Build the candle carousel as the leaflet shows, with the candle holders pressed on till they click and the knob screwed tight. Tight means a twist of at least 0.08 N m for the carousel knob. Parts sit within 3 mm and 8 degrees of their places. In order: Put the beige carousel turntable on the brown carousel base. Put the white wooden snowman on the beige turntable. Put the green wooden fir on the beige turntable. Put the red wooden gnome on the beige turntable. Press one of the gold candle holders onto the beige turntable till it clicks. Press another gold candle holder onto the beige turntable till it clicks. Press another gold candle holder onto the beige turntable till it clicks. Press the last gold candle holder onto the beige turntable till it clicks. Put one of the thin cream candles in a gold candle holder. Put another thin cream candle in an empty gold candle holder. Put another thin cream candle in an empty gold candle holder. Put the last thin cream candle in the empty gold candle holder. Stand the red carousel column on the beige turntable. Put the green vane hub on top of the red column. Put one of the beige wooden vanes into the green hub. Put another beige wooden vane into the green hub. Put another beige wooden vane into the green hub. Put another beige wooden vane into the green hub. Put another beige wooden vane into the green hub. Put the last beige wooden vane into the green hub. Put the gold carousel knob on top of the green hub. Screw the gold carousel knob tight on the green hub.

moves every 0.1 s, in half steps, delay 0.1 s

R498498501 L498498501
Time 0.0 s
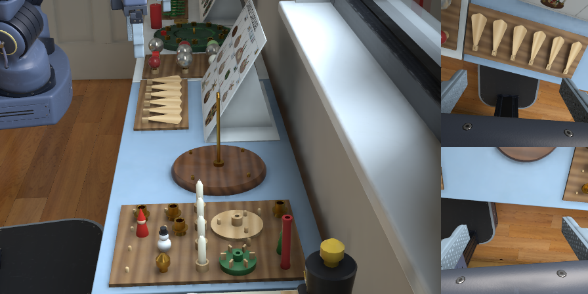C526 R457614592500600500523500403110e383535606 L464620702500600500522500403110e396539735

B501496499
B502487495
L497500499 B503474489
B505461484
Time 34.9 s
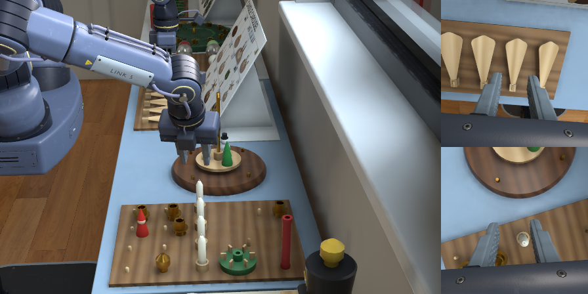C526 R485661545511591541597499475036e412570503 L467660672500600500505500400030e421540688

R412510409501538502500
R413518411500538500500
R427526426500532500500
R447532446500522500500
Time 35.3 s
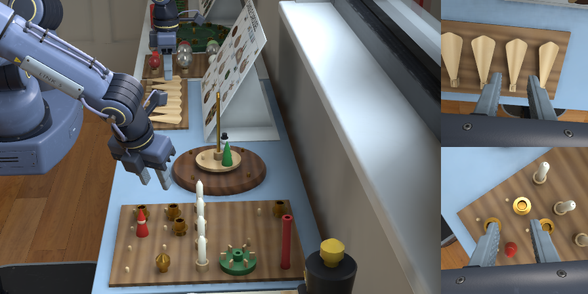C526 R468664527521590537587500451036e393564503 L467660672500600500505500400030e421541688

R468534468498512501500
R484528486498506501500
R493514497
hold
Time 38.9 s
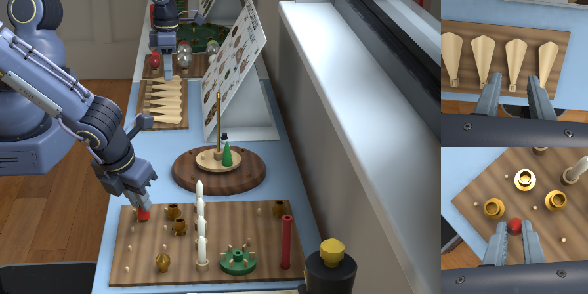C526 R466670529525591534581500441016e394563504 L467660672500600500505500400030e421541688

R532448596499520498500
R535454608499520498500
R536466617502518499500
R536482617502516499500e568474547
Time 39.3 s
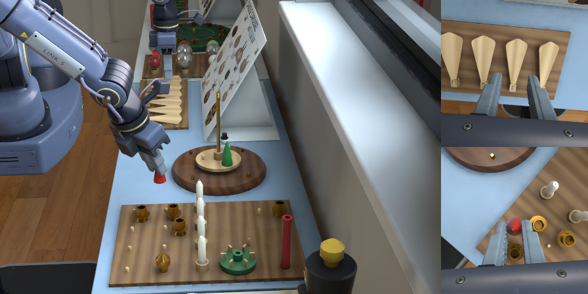C526 R473661550529591530572500431016e403553515 L467660672500600500505500400030e421540688

R535496611502514499500e575490535
R533504604500512500500e579500535
R536512601500510500500e588502546
R540518596500508500500e594502561
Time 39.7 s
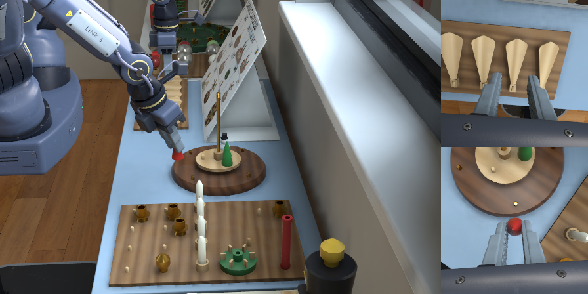C526 R481662572532591527566500425016e419552523 L467661672500600500505500400030e421541688

R543524586502506499500
R542526570502506499500
R536524548
R525516532
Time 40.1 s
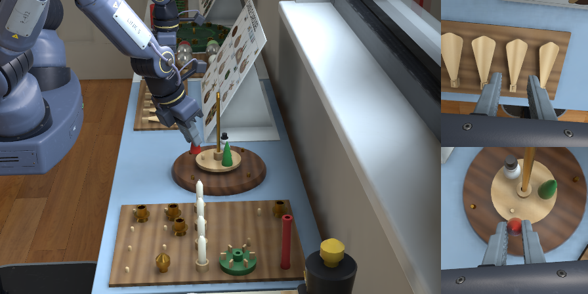C526 R490668587533591527563500422016e436553536 L467661672500600500505500400030e421540688

R514510515
hold
hold
hold
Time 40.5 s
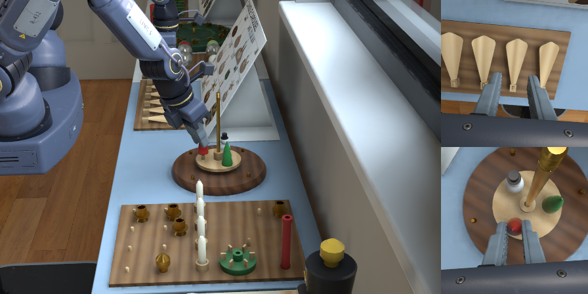C526 R492669589533590527563500422016e438554538 L467660672500600500505500400030e421540688

hold
hold
R498500501
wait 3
R497502499
R497504499
R498510501
R498514501
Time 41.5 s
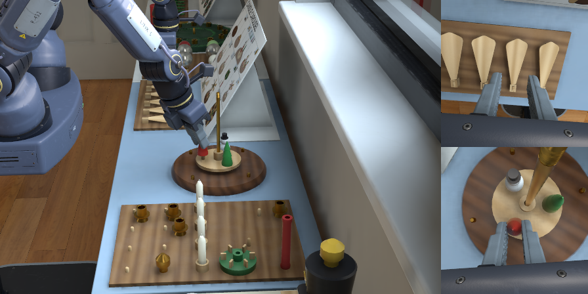C526 R492670588533590527563500422016e439555539 L467660672500600500505500400030e421540688

R498516501
R498514501
hold
hold
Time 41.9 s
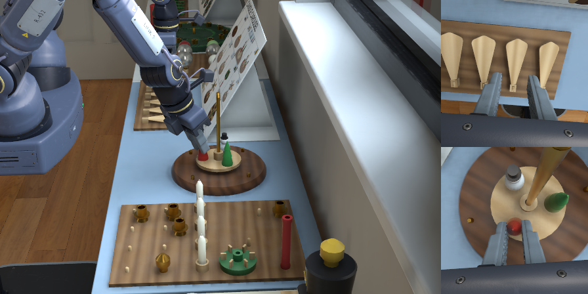C526 R492673589533590527563500422016e442555542 L467661672500600500505500400030e421540688

R497498499
hold
R498498501498500501520
hold
R498500501500500500500
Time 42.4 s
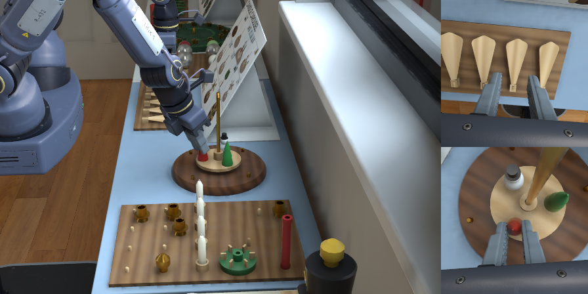C526 R492673589533591526563500422017e442555541 L467661672500600500505500400030e421540688

R497500499
R496498498
R486496490
R472494475
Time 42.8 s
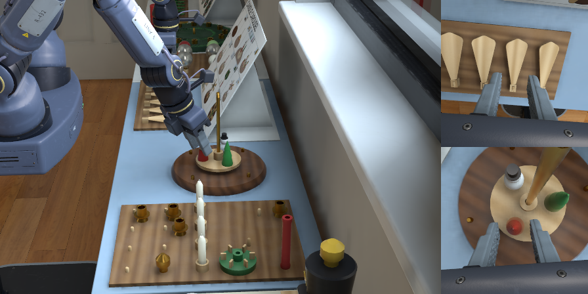C526 R491673588533591527563500422036e441555541 L467661672500600500505500400030e421540688

R459490450498502501500
R450486425496506505500
R454486406495508508500
R462486392494510509500
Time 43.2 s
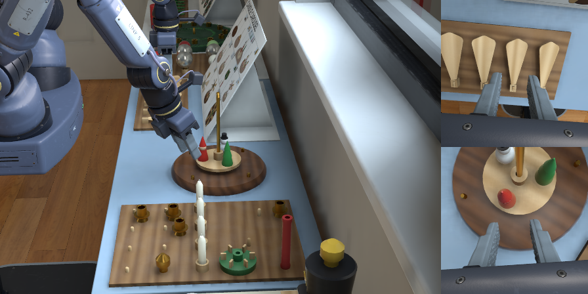C526 R483671576532592524561500421036e430552530 L467661672500600500505500400030e421540688

R474488381490514511500
R484488378490516514500
R493490377490520518500
R497494379490522521500
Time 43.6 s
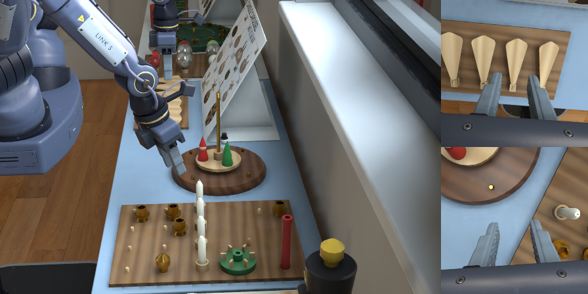C526 R478669552526595516552500415036e417553520 L467660672500600500505500400030e421540688

R505502385486528526500e504518481
R513510402485530529500
R519520422487528527500
R516528447491524523500
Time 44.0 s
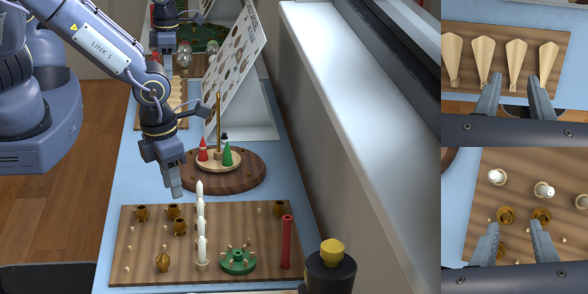C526 R480670529509600504535500406036e421558517 L467660672500600500505500400030e421540688

R508528471494514513500
R502522489497506507500
R501512497
hold
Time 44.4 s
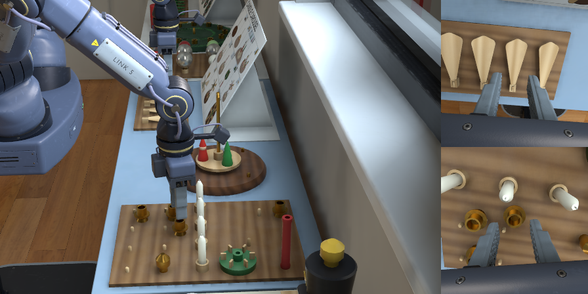C526 R482675524500600501526501403036e426562515 L467660672500600500505500400030e421540688

hold
R498498501
R498500501
R497514502
R497530502
